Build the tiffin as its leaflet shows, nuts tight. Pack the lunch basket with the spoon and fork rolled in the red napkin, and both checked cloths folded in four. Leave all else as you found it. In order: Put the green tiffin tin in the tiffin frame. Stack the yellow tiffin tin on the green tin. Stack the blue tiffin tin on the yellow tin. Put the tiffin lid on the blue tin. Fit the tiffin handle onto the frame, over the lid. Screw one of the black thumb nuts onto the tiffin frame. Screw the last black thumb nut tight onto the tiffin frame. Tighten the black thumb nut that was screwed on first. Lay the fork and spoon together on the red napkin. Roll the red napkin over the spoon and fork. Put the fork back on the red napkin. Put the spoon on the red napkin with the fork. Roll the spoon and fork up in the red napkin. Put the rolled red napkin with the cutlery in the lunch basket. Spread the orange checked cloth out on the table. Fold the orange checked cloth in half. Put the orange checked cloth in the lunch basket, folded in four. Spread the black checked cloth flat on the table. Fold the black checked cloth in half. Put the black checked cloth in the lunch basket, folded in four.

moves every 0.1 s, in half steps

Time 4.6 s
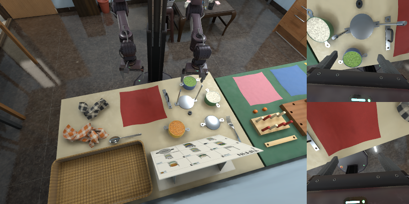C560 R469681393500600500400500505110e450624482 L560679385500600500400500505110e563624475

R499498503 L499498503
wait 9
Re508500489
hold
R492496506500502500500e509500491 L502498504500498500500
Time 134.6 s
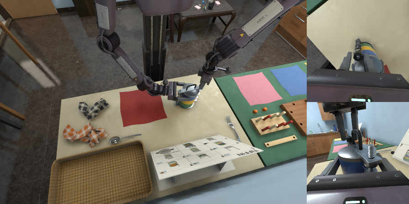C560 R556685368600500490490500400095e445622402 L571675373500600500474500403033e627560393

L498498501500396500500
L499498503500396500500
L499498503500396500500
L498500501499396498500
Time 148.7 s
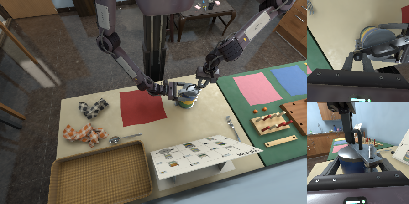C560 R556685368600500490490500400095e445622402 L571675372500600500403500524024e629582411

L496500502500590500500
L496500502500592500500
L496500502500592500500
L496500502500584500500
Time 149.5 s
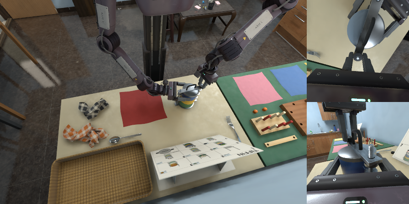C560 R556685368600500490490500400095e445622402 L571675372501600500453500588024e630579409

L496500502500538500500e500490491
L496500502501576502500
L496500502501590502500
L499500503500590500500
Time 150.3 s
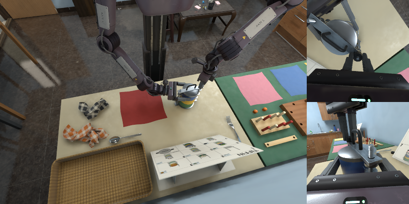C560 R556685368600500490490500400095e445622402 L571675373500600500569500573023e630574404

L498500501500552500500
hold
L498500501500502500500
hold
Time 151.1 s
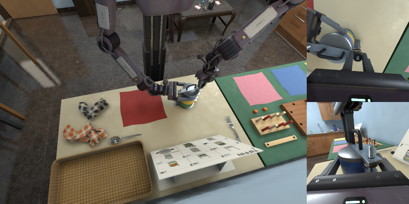C560 R556685368600500490490500400095e445622402 L571675373500600500596500528023e630572403

L498498501500590500500e496482482
L498498501500590500500
L497498499500592500500
L497498499500590500500
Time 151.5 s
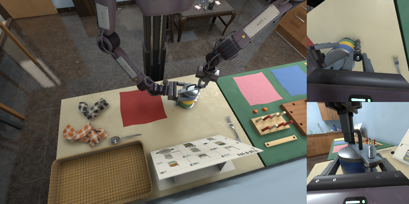C560 R556685368600500490490500400095e445622402 L572675373500600500591500460023e629568400

L496498500500584500500
L496498502500552500500
L496498502500518500500
hold
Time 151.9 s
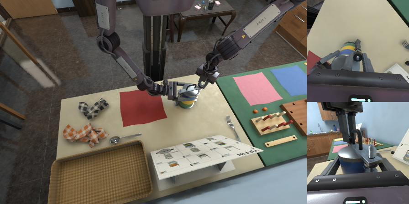C560 R556685368600500490490500400095e445622402 L572675372500600500574500433023e629567399

hold
L496498502500538500500
L496498502500578500500e494482483
L496498502500590500500
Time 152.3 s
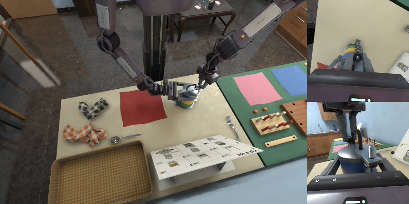C560 R556685368600500490490500400095e445622402 L572675372500600500544500410023e628565397

L496498502500590500500
L496498502500590500500
L496498502500590500500
L496498502500590500500e490478480
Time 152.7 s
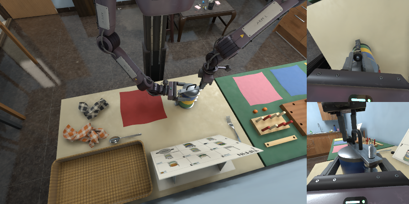C560 R556685368600500490490500400095e444622402 L572675372500600500477500403023e627561394

L495498503500586500500
L495498503500554500500
hold
hold
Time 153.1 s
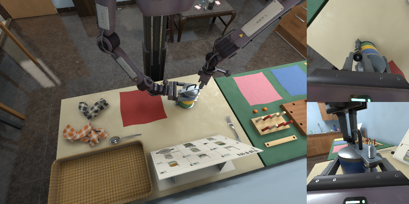C560 R556685368600500490490500400095e444622402 L572675372500600500447500415023e625558391

hold
L497498504500500500510
hold
hold
L496498502
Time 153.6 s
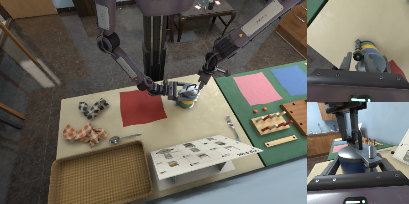C560 R556685368600500490490500400095e444622402 L571675373500600500446500416033e625558391

hold
hold
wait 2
L499498503500454500500
L499498503500410500500
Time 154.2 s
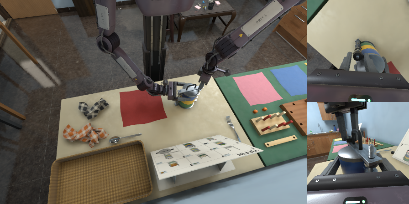C560 R556685368600500490490500400095e444622402 L571675372500600500459500409033e626559392

L499500503500396500500
L498500501500398500500
L498498501500396500500
L498498501499396498500e504518513
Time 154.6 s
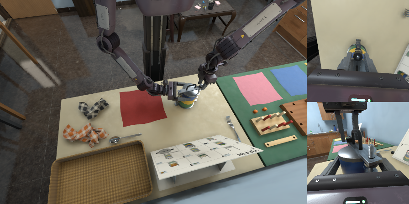C560 R556685368600500490490500400095e444622402 L571675372500600501536501407033e628564397

L499500503499396498500
L499500503498396501500
L499498503500396500500e504514512
L498498501500398500500
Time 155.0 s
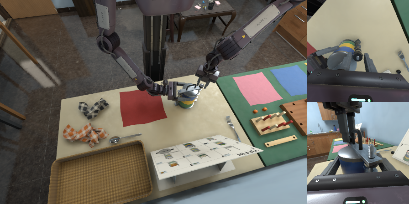C560 R556685368600500490490500400095e445622402 L571675373500600500592500461033e629568400

L496500500499398498500
L497500504499396498500
L498498501500396500500
L498498501500396500500e500514509
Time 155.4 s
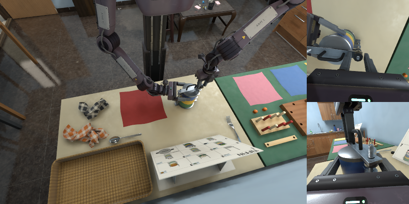C560 R556685368600500490490500400095e445622402 L571675372500600500592500538033e630572403

L498498501500396500500
L499498503500396500500
L499500503499396498500
L498500501499396498500e498512505
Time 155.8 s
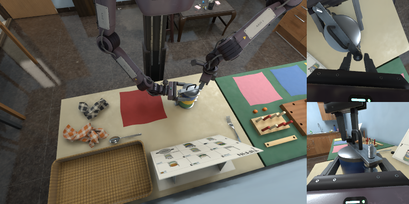C560 R556685368600500490490500400095e445622402 L571675372500600500537500593033e630576406

L498498501500396500500
L498498501500396500500
L496498502500396500500
L497498504500396500500
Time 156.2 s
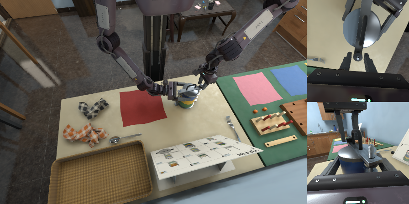C560 R556685368600500490490500400095e445622402 L571675372500600500459500591033e630579409

L498500501500396500500e498510505
L498500501500396500500
L498498501500396500500
L499498503500396500500
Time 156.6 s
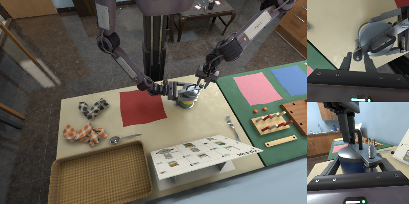C560 R556685368600500490490500400095e445622402 L571675372500600500406500534033e630581411

L498498501500398500500
L498498501499404498500e496510504
L496500502499440498500
L496500502500480500500
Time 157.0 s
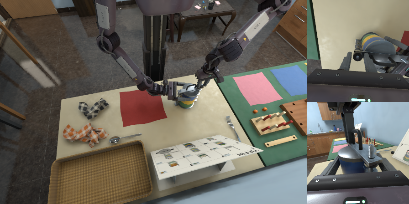C560 R556685368600500490490500400095e445622402 L571675372500600500405500470033e629584413

hold
hold
hold
L499498503500500500467
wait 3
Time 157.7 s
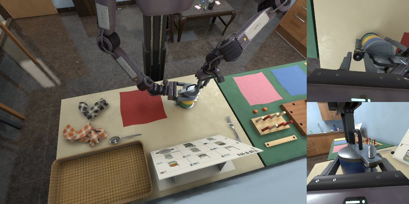C560 R556685368600500490490500400095e445622402 L571675372500600500405500469033e629584413

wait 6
L498500501
hold
hold
L498500501500534500500
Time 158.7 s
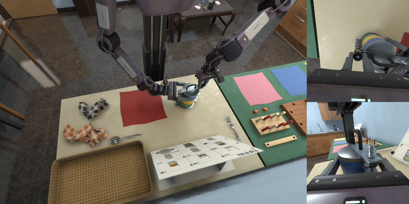C560 R556685368600500490490500400095e445622402 L571675373500600500404500473024e629584413

L498500501500568500500
L498500501500580500500
L498500501500580500500
L496500502500580500500e503486487
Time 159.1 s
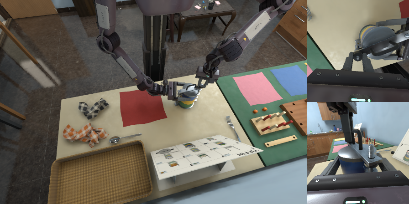C560 R556685368600500490490500400095e445622402 L571675372500600500405500532024e629582411

L496500502500574500500
L496500502500546500500
L496500502500516500500
hold
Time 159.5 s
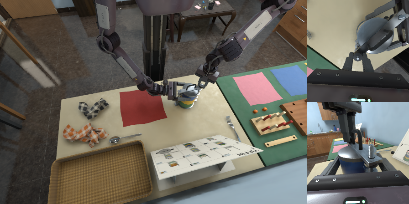C560 R556685368600500490490500400095e445622402 L571675372500600500418500558023e630580410

hold
L496500502500534500500
L496500502500568500500
L496500502500578500500
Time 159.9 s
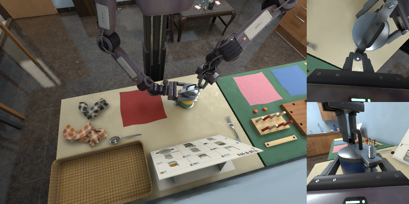C560 R556685368600500490490500400095e445622402 L571676372500600500442500581023e630580409

L496500502500580500500
L496500502500580500500e503486487
L496498502500574500500
L496498502500546500500
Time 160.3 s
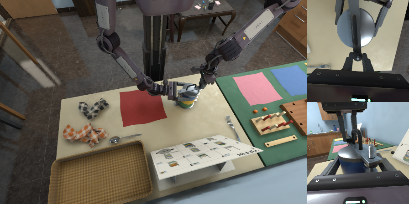C560 R556685368600500490490500400095e445622402 L571676372500600500494500600023e630577407

hold
hold
hold
L496498502500534500500
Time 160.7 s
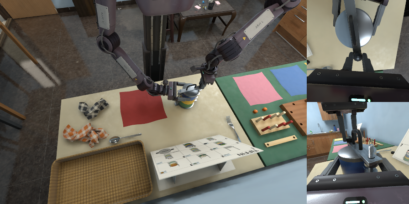C560 R556685368600500490490500400095e445622402 L571676372500600500500500600023e630577407

L496498502500568500500
L496498502500580500500
L496498502500580500500
L496498502501580502500e500484487
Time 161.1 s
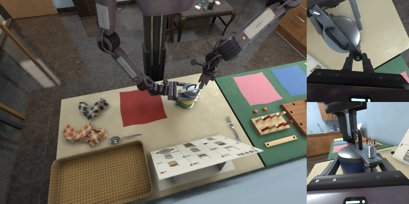C560 R556685368600500490490500400095e445622402 L571676372500600500557500582023e630575405

L496498502501574502500
L496498502500546500500
L498498501500516500500
hold
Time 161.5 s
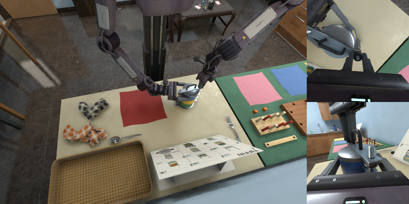C560 R556685368600500490490500400095e444622402 L571676372500600500578500563023e630573404

hold
L498498501500534500500
L496498502500568500500
L496498502500578500500
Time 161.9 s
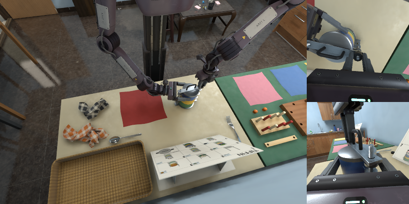C560 R556685368600500490490500400095e444622402 L571676372500600500594500534023e630572403

L496498502500580500500
L496498502500580500500e497482484
L498498501500574500500
L498498501500546500500
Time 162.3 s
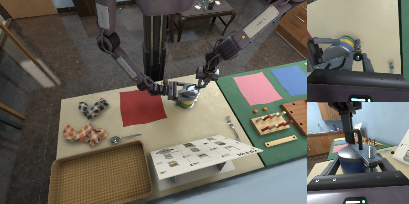C560 R556685368600500490490500400095e445622402 L571676372500600500598500479023e629569401

L496498502500516500500
hold
hold
L496498502500534500500
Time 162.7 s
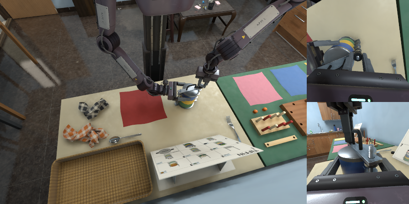C560 R556685368600500490490500400095e444622402 L571676372500600500596500472023e629569400

L498498501500568500500
L498498501500578500500
L496498502500580500500
L496498502500580500500
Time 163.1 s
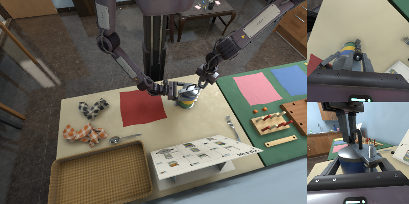C560 R556685368600500490490500400095e445622402 L571676372500600500563500422023e629566398

L498498501500574500500e494482483
L498498501500546500500
L496498502500516500500
hold
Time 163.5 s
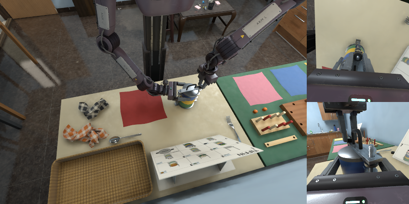C560 R556685368600500490490500400095e444622402 L571676372500600500539500408023e628564396

hold
L496498502500534500500
L496498502500568500500
L496498502500580500500
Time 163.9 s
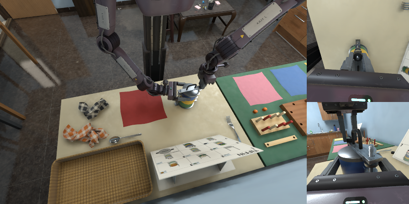C560 R556685368600500490490500400095e444622402 L571676372500600500507500400023e627563395

L498498501500580500500
L498498501500580500500
L498498501500574500500
L498498501500546500500
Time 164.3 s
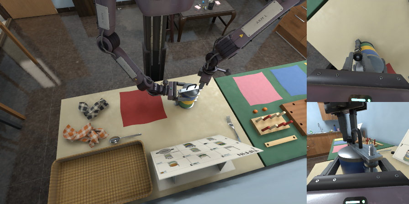C560 R556685368600500490490500400095e444622402 L571676372500600500452500412023e626560392

L498498501500516500500
hold
hold
hold
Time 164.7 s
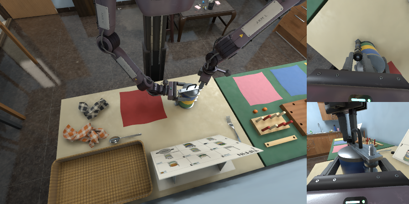C560 R556685368600500490490500400095e444622402 L571676372500600500450500414023e626559392

hold
hold
hold
hold
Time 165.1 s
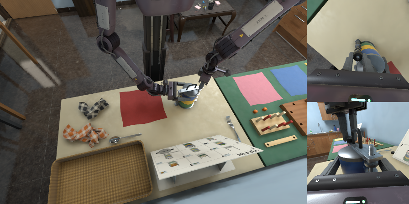C560 R556685368600500490490500400095e444622402 L571676372500600500450500414023e626559392

hold
hold
L497498504500470500500
L497498504500442500500e500508504
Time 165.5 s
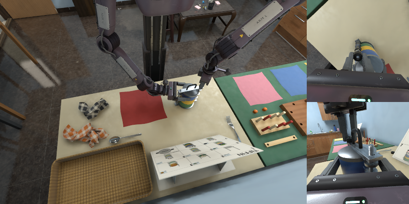C560 R556685368600500490490500400095e444622402 L571676372500600500464500407023e626560393

L496498502500434500500
L496498502500432500500
L496498502500432500500
L496498502500436500500
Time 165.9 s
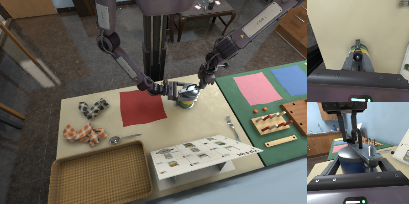C560 R556685368600500490490500400095e445622402 L571676372500600500514500401023e627562395

L496498502500460500500
hold
hold
L496498502500472500500
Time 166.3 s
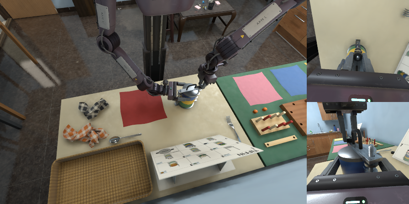C560 R556685368600500490490500400095e445622402 L571676372500600500529500404023e628563396

L496498502500442500500
L496498502500432500500
L496498502500432500500
L496498502500432500500
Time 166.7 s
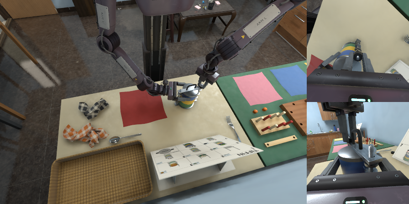C560 R556685368600500490490500400095e445622402 L571676372500600500572500430023e629566398

L496498502500436500500
L498498501500460500500
hold
hold
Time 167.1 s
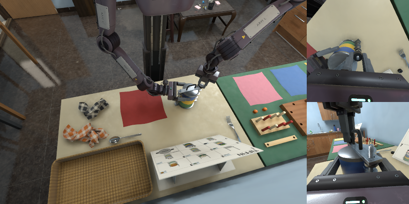C560 R556685368600500490490500400095e445622402 L571676372500600500586501450023e629568400

L496498502499474498500e498500496
L496498502499448498500
L498498501499440498500
L498498501500438500500
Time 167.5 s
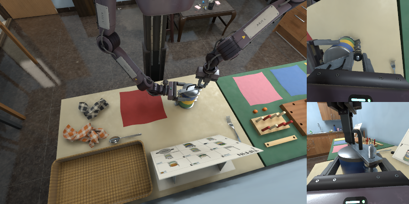C560 R556685368600500490490500400095e445622402 L571676372500600500599500484023e629569401

L498498501500438500500
L496498502499444498500
L496498502499466498500
hold
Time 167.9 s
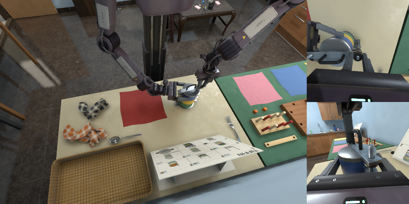C560 R556685368600500490490500400095e445622402 L571676372500600500598500517023e630571403

hold
R498498501500500500514 L498498501500500500510
hold
hold
hold
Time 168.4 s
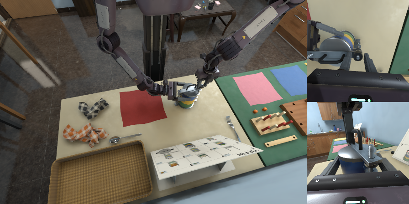C560 R556685368600500490490500400102e445622402 L571676372500600500598500517033e630571403

hold
hold
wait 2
L497472504
L497446504
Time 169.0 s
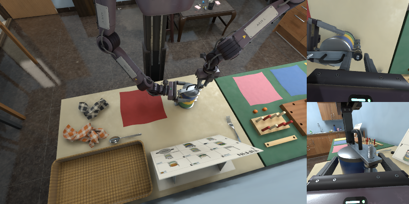C560 R556685368600500490490500400109e445622402 L571673372500600500599500517033e630570403

L498436501e507468496
L499442503
L499466503
L499488503
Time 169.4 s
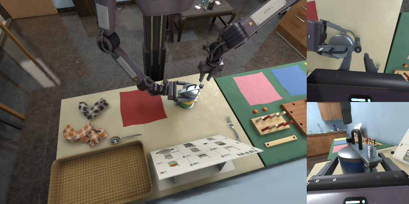C560 R556685368600500490490500400109e444622402 L571662373500600500598500517033e632565403

L498498501
hold
hold
hold
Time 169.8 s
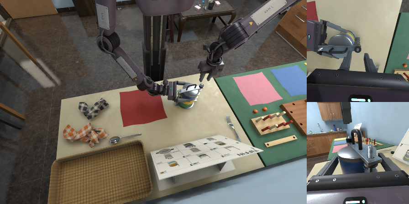C560 R556685368599500490490500401109e444622402 L571662372500600500598500517033e632565403

R499498503500502500500 L509500482500514500540
R499498503500504500500 L523500462500528500540
R498500501500504500500 L529500455500532500540
R498500501500504500500 L530502456500534500540
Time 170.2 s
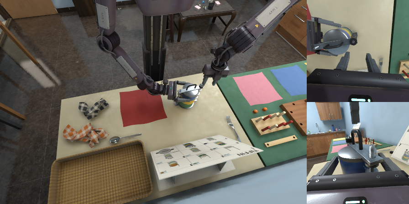C560 R556685368599500487487500401109e444622403 L577662364500600500600500497052e632563403

R498498501500504500500 L529502455499534498540
R498498501500504500500 L527500455499532498540
R496500502500504500500 L526500458500532500537
R496498502499506498500 L526500458500532500500
